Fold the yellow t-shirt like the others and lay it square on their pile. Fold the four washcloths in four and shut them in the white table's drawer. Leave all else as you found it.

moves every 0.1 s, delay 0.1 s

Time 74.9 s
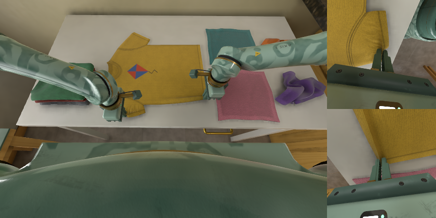C568 R551625313500600500501500600004e613538294 L461623290500600499500499400004e398536298 E500569

L500500498
hold
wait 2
R500497500498500501500 L499492500499500500500
R500494500496500501500 L499485501
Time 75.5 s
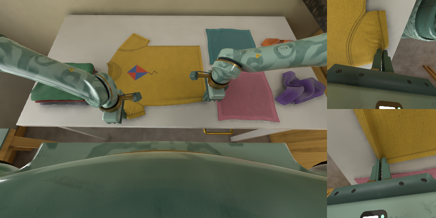C568 R551624312500600500501500600004e613538294 L460623289500600499500499400004e397535297 E500569

R500492501495500500500 L500478504498501500500
R500491502494500500500 L500474507496501500500
R501490504493500500500 L500473512496500500500
R500490506493500500500 L500474515496500501500
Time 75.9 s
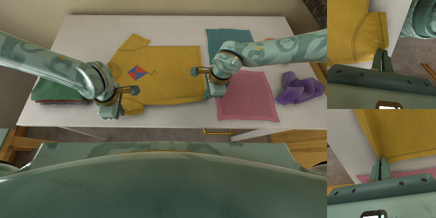C568 R551621313499600492501508600004e613536295 L461613292500600495499495400004e396526296 E500569

R500491506493500500500 L500476517495500501500
R500492506494500500500 L500478519495500500500
R500492507494500500500 L500481522496500500500
R500493508494500500500 L500483523496500501500
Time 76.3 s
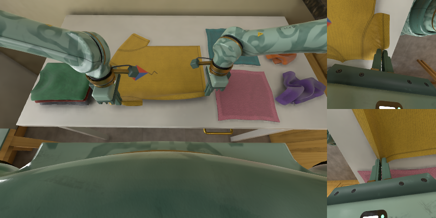C568 R551617315499598482501518598004e611535296 L461603300500599489499489401004e396520295 E500569

R500494509494500499500 L500485525496500501500
R500495509494500500500 L500487527497500500500
R500496509494500500500 L500490527497500500500
R500496509494500500500 L501493527497500500500
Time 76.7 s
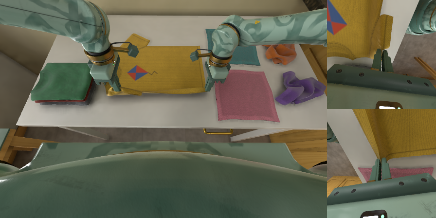C568 R551615319499596473501527596004e607534299 L461597311500599483499483401004e399517297 E500569

R501497509494500500500 L501495528496500500500
R501498509495500500500 L500497529496500500500
R500499509495500500500 L500499529497500500500
R500500510494500500500 L501501528497500500500
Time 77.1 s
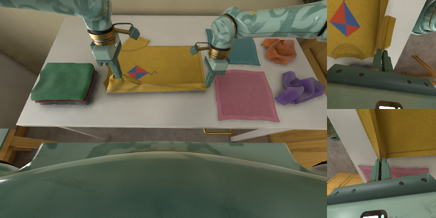C568 R551614323499594465501535594004e603534301 L461595323500597478499478403004e404519301 E500569

R500500510494500499500 L501503528497500500500
R500501509495500500500 L501506528497500500500
R500502509495500500500 L500508527497500500500
R501503509494500500500 L500511526497500501500
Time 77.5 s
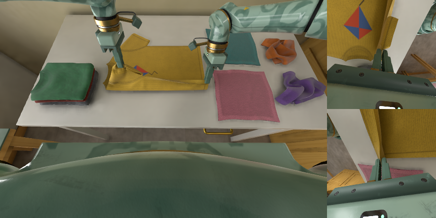C568 R551614328499590457501543590004e597536304 L461597336500596473499473404004e412523305 E500569

R500504508494500500500 L501513525497500501500
R500504507494500500500 L501516524496500500500
R500505507494499499500 L501518522496500500500
R500506507494500499500 L500520520497500500500e526528507
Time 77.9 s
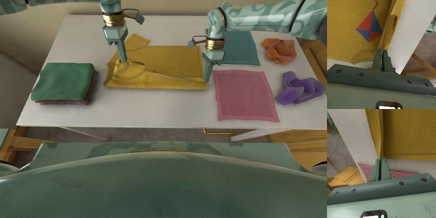C568 R551616331499586449501551586004e589538307 L461603347500594467499467406004e424531310 E500569

R500507506494500500500 L500523518497500500500e527534504
R500508505493500500500 L500525515497499500500e532537503
R501508503493500500500 L500526511496499500500e537534499
R500508502494500500500 L500525507497500501500e545530497
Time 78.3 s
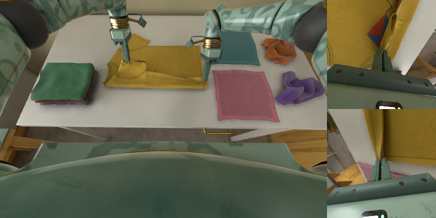C568 R551620334499580441501559580004e580544309 L461612355500592462499462408004e438546311 E500569

R500507501496500500500 L500521503497500501500e549523494
R500505500497500500500 L500513499e546514493
R500503499 L500505498e531507495
R500500499499500500500 Le514501497
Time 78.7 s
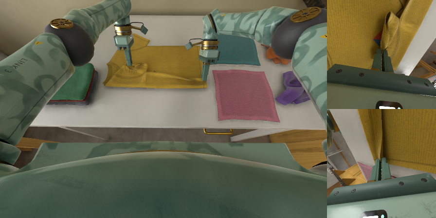C568 R551622334499577436501564577004e575547309 L461620356500591459499459409004e455553308 E500569

R499500499
hold
hold
hold
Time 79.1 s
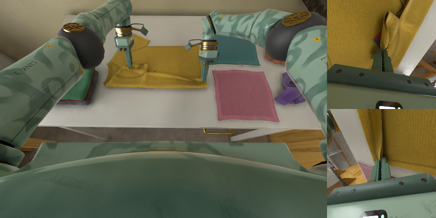C568 R551623335499576435500565576004e574548310 L461620356499591459499459409004e457553308 E500569

L500501503502500500500e469498505
L500502501505500500500e439495507
R500498500500500499500 L498502496508500500500e432495502
L499502494511500499500
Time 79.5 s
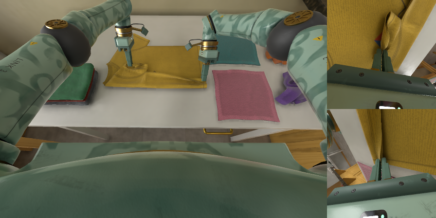C568 R551622334499576435500565576004e574548309 L461621356499593463499463407004e438551309 E500569

R501498498 L501502495511500499500
R501499499500499500500 L501502496508500499500
hold
hold
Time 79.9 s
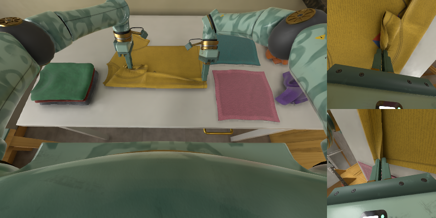C568 R551622335500577436500564577004e574547310 L461622354500597475499475403004e426550308 E500569

hold
L500500499
L500500499501500500500
hold
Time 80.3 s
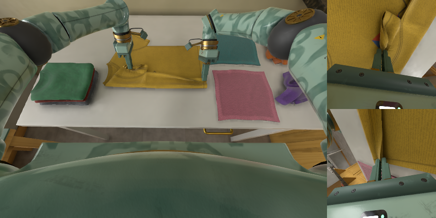C568 R551622335500577436500564577004e575547310 L461622354500597475499475403004e425550308 E500569

R500499499500500500528 L500499500500500500532
R500498499500501500500 L500499500500500500500
R499496500 L500498501501500500500
R499496502501500500500 L499497502502499500500
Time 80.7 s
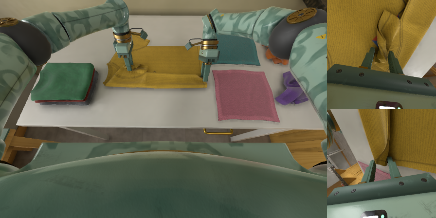C568 R551621334499576436501564576032e575547310 L461622354500597476499476403036e425550308 E500569

R500496505504500500500 L500496505503499500500
R500496508507500500500 L500495508505500500500
R501494512511500500500 L501493510507500500500
R501492515515500500500 L500490513510500500500
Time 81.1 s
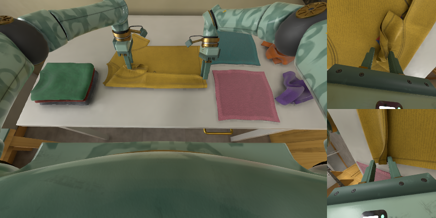C568 R551619338500582443501557582032e578543310 L461620357500598483500483402036e424549308 E500569

R500488517518500500500 L500484515511500500500
R500481516519500500500 L500477513512500500500
R500475514519500500500 L500472508511500500500
R499470510519500500500 L500467501
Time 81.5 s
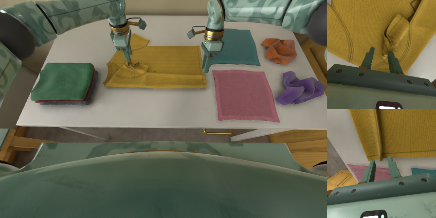C568 R551612345500595468501532595032e590534307 L461611362500600499500499400036e418544307 E500569

R499469506519500500500 L500467496502500500500
R500472504519500500500 L499473492
R500478502516500500500 L500482490
R500488501509500501500 L499491493
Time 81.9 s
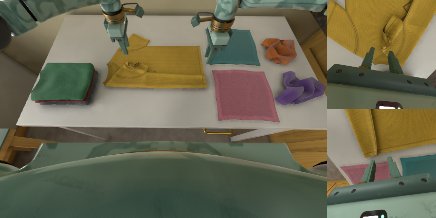C568 R551600347500600494501506600032e600525302 L461600360500600501500501400036e414538306 E500569

R500496500
L500500500
hold
hold
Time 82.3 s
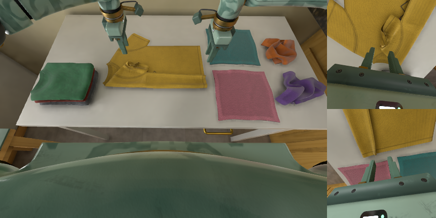C568 R551599347500600497501503600032e602524302 L461600359500600501500501400036e413537306 E500569

R500503494 L500502495
R499507489 L499506491
R499512484501500500500 L499511487
R499515481 L499515484
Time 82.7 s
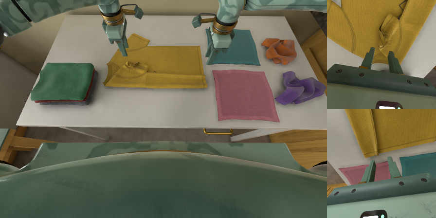C568 R550602344500600497501503600032e603525301 L461602356500600501500501400036e411538305 E500569

R499518481501500499500 L499518484
R499519483 L499519485
R499520485501500500500e504507498 L499520486
R500522486 L499521487
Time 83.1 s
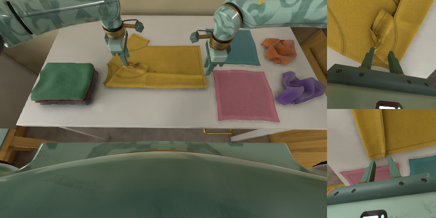C568 R550611336501600499501501600032e606529300 L460611350500600501500501400036e408543303 E500569

R500523488501500500500 L500523489
R500523491 L500523492500501499500
R500521496501500500500 L500522497e502509499
R500519500 L500518504e507507502
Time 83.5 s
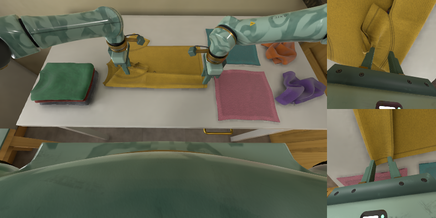C568 R550621333501600500501500600032e606534300 L460621346500600500499500400036e407548302 E500569

R500511507 L501511513500500500500
R500504513 L501505521
R500501516 L500501525
R500501516 L500500525500500500500
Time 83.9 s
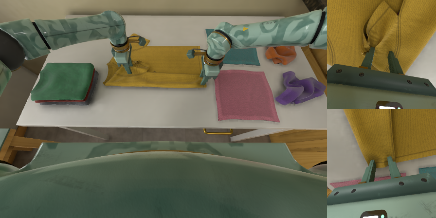C568 R550624338501600500501500600032e603537301 L460624355500600500499500400036e413550304 E500569

R500500516 L501500525
R500499516 L501500525
R500499517 L500500525
R500498518 L500499524500500500500
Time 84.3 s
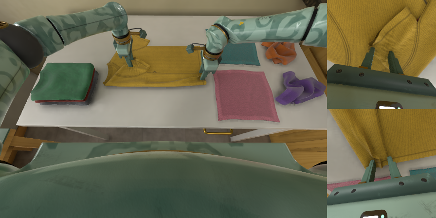C568 R550624345501600500501500600032e599537303 L460624366501600500499500400036e423552307 E500569

R500492516 L500493519
R501484514 L501484514
R500478510 L500477508
R500476506 L499475504
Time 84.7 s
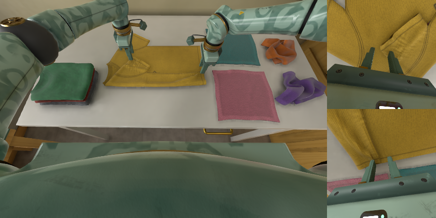C568 R550619351501600500501500600032e597535304 L461618372501600500499500400036e429549309 E500569

R500480504 L499480502
R500486502 L500486501
R500492501 L500493500
hold
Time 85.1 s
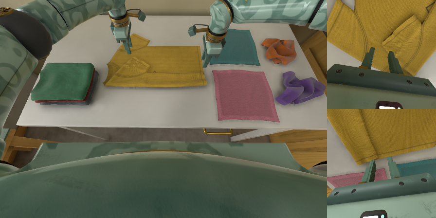C568 R550612352500600500501500600032e597531304 L460612373501600500499500400036e428546309 E500569

L500499499
hold
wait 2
B501500499
B504501498
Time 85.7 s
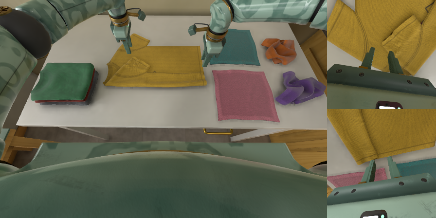C568 R550612352501600500501500600032e598531304 L460612373501600500499500400036e428546310 E500569

B507502496
B510502495
B512502494
B514503492
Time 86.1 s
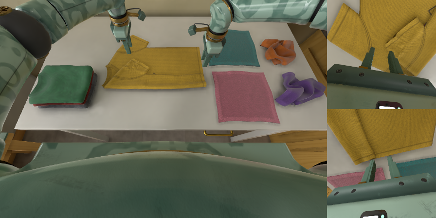C568 R550612352501600500501500600032e598531304 L460612373501600500499500400036e428546310 E500569

B516503490
B518503490
B519504490
B520504489
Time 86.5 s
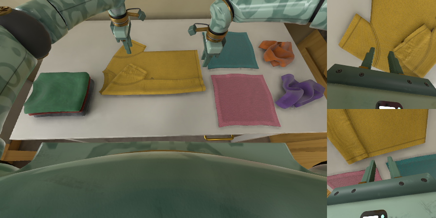C568 R550612352500600500501500600032e597531304 L460612373500600500499500400036e428546309 E500569

B521504488
B521504488
B521504488
B520504488
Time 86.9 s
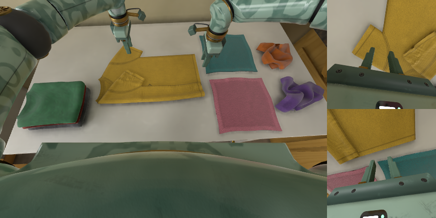C568 R550612352501600500501500600032e598531304 L460612373500600500499500400036e428546309 E500569

B519504489
B518504490
B517504491
B515503492
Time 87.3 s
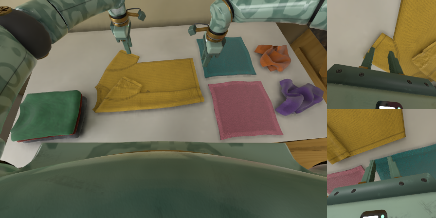C568 R550612352501600500501500600032e598531304 L460612373500600500499500400036e428546309 E500569

B513502493
B510502494
B507502495
B504501497
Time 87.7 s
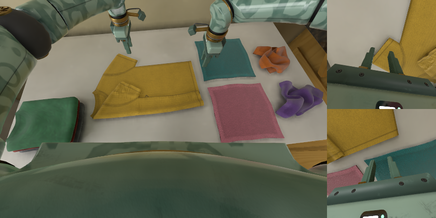C568 R550612352501600500501500600032e597531304 L460612373500600500499500400036e428546309 E500569

hold
hold
hold
hold
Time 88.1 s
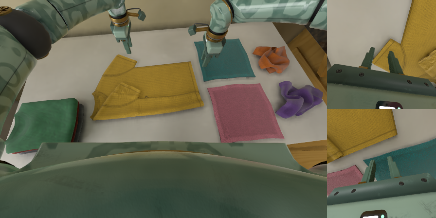C568 R550612352501600500501500600032e598531304 L460612373500600500499500400036e428546309 E500569

hold
R495500502500499500497 L494500499500499500497
R489500506500497500497 L488500498500497500497
R482502509500496500500 L481503498500496500500
R478505511500495500500 L477506497500495500500
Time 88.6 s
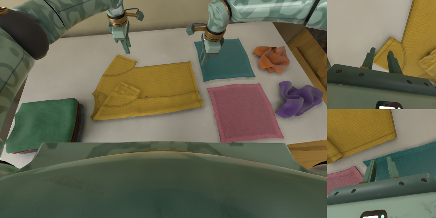C568 R547612354501600500498500600029e593532306 L457612373500600500502500400033e425547309 E500569

R479510511500493500500 L476509497500493500500
R482513510501492501500 L478513497500492501500
R487518508501495501500 L483518497500495501500
R491521506 L488521498500498500500
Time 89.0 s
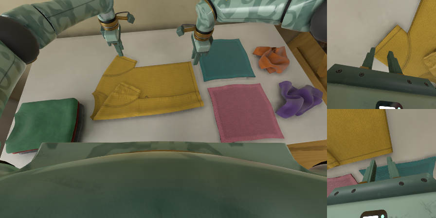C568 R539617359500600500489500599029e584537309 L448617371500600500511500401033e420549307 E500569

R495519503500499500500 L493519498
R498513501 L497513499
R500506500 L500506499
hold
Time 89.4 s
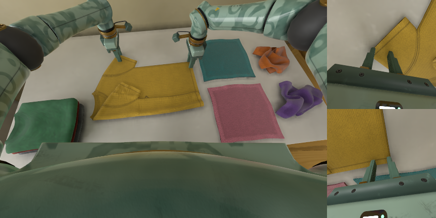C568 R537625360500600500487500599029e580542309 L445625371500600500512500401033e420553306 E500569

hold
hold
R500499501 L497500501
R499499502 L495500502
R498500502501501500500 L495500503500499500500
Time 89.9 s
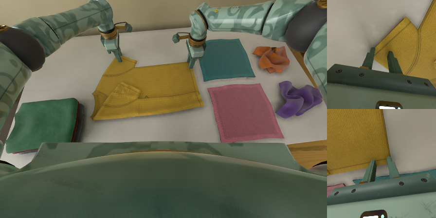C568 R537625361500600500488500599029e580542310 L444625372500600500512500401033e420553306 E500569

R498500502 L496500503
L497500501
L499500500
hold
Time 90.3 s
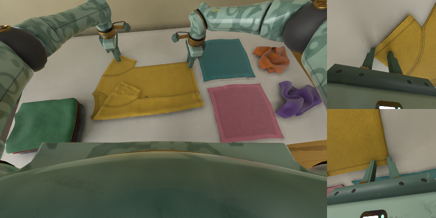C568 R536625361500600501488499599029e579542310 L442625373500600500513500401033e421553306 E500569

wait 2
R500501500 L500501500
R500502500
R500502499 L500502499
R500502499
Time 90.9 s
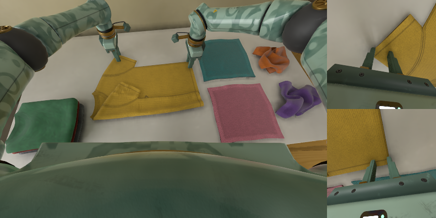C568 R536626361500600501488499599029e579542310 L443625373500600500513500401033e421553306 E500569

R500503500
R500503500
L500503499
hold
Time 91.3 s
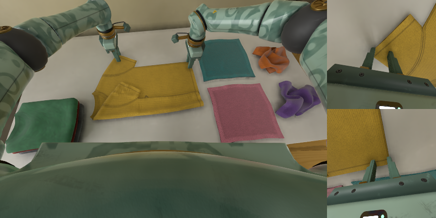C568 R536626362500600501488499599029e579543310 L443625373500600501513501401033e421553306 E500569

hold
R500503499500500500490 L500503500499500500490
R500503500500500500490 L500503499499500500490
R501503500500500500490 L500502499500500500490
R501503500500500500490 L500503499500500500490
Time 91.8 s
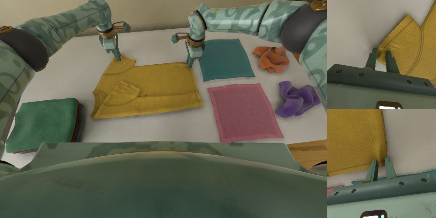C568 R536626361500600500488500599010e579543310 L443625373500600501513501401014e421553306 E500569

R501502500500500500495 L500503499499500500493
R501502500500500500495 L500503499499501500493
R500503500
hold
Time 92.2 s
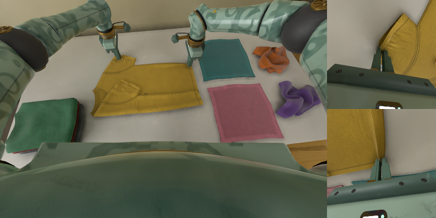C568 R536626361500600500488500599005e579543310 L443625373500600500512500401005e421553306 E500569

hold
R501502500500500500490
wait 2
R500503500
L500502499
hold
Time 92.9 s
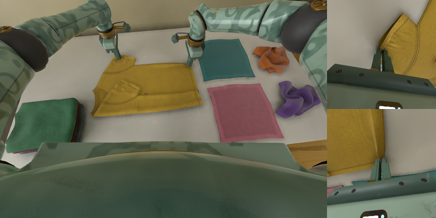C568 R536626361500600500488500599004e579543310 L443625373500600500512500401005e421553306 E500569

L500503499
hold
hold
R501502500
hold
hold
R500503500
hold
hold
L500504499
hold
L500503499
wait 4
R501502500
hold
R500503500
